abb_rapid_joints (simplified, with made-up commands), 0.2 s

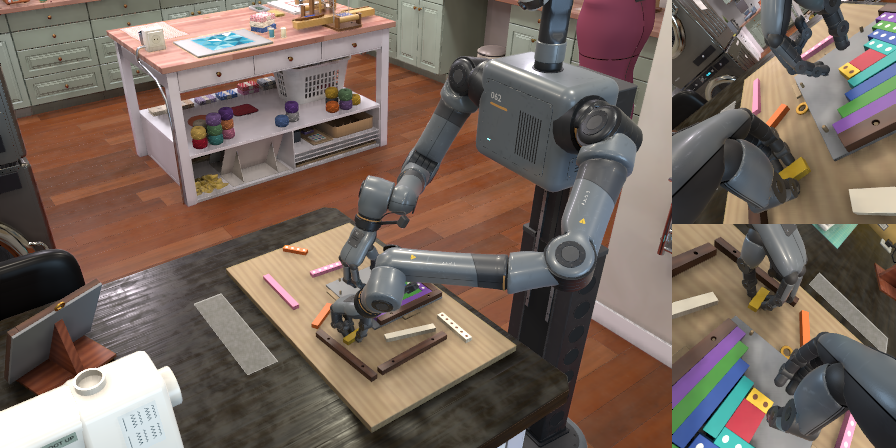R joints 15 20 -39 110 13 -92 39, 480 -70 68, -30 -3 -95, 94 14 -30, 24, tips 17 27 124, 25 67 125, 6 67 125, -13 40 66. L joints 42 36 -52 82 79 -53 -39, 590 54 35, 0 -4 -100, -25 97 -4, 14, tips 17 -31 123, 25 -62 125, 6 -61 125, -13 -41 66. Torso joints 844. Base. Camera 1130 1016 997, -40 -76 -52, -88 48 -2
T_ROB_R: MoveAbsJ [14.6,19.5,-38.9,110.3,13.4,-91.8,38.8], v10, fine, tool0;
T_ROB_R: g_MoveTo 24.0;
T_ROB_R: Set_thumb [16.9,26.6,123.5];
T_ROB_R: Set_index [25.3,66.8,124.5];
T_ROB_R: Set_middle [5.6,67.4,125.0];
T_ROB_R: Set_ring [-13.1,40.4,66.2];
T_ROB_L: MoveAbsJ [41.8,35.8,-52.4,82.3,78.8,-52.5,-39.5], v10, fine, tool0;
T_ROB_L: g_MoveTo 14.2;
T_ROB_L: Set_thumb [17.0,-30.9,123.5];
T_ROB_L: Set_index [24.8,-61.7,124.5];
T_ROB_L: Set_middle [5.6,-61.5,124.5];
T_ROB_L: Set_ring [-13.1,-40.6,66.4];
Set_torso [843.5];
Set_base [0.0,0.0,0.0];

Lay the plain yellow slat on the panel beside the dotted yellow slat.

T_ROB_R: MoveAbsJ [11.8,25.3,-34.1,113.2,18.3,-86.0,30.6], v300, fine, tool0;
T_ROB_R: g_MoveTo 24.3;
T_ROB_R: Set_thumb [16.8,26.8,123.5];
T_ROB_R: Set_index [25.2,66.7,124.5];
T_ROB_R: Set_middle [5.6,67.5,125.0];
T_ROB_R: Set_ring [-13.2,40.4,66.3];
T_ROB_L: MoveAbsJ [42.0,37.0,-51.9,85.0,78.4,-53.5,-37.4], v80, fine, tool0;
T_ROB_L: g_MoveTo 0.0;
T_ROB_L: Set_thumb [18.1,-40.5,121.0];
T_ROB_L: Set_index [24.8,-56.7,122.5];
T_ROB_L: Set_middle [5.6,-57.7,123.3];
T_ROB_L: Set_ring [-13.1,-40.6,63.6];
